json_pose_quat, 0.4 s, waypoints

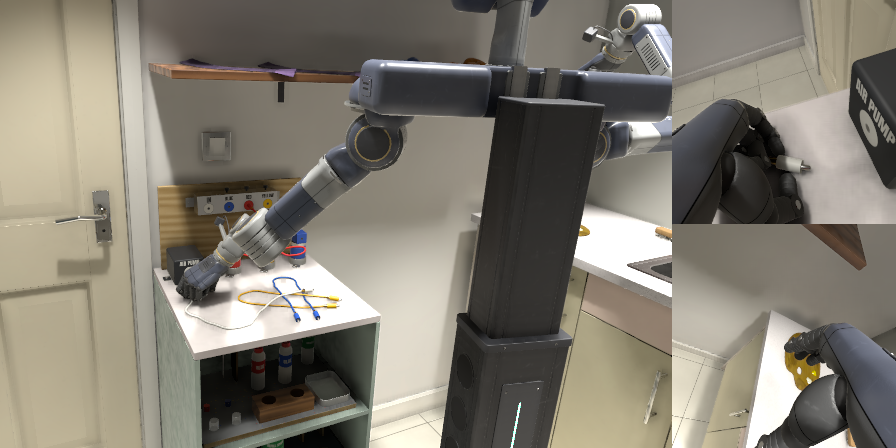R 373 -438 538, 0 0 -100, 100 0 0, 96, tips 15 -12 123, 21 106 124, 4 106 125, -13 107 122, -28 104 102. L 484 545 -2, 34 9 -94, 38 -92 5, 10, tips 17 -29 107, 18 -64 108, 6 -44 74, -10 -40 65, -22 -40 59. Base. Camera -857 519 640, 92 -24 -31, -23 -97 6
{"right": {"position": [0.373, -0.438, 0.538], "rotation": [0.001, -0.707, -0.707, 0.000], "gripper": 0.096, "thumb": [0.015, -0.012, 0.123], "index": [0.021, 0.106, 0.124], "middle": [0.004, 0.106, 0.125], "ring": [-0.013, 0.107, 0.122], "little": [-0.028, 0.104, 0.102]}, "left": {"position": [0.484, 0.545, -0.002], "rotation": [0.009, -0.965, -0.194, -0.176], "gripper": 0.010, "thumb": [0.017, -0.029, 0.107], "index": [0.018, -0.064, 0.108], "middle": [0.006, -0.044, 0.074], "ring": [-0.010, -0.040, 0.065], "little": [-0.022, -0.040, 0.059]}, "base": [0.000, 0.000, 0.000]}

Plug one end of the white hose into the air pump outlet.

{"right": {"position": [0.372, -0.438, 0.538]}, "left": {"position": [0.484, 0.546, 0.017], "rotation": [-0.028, -0.983, 0.010, -0.180], "index": [0.019, -0.064, 0.108], "ring": [-0.010, -0.040, 0.066], "little": [-0.022, -0.039, 0.060]}}
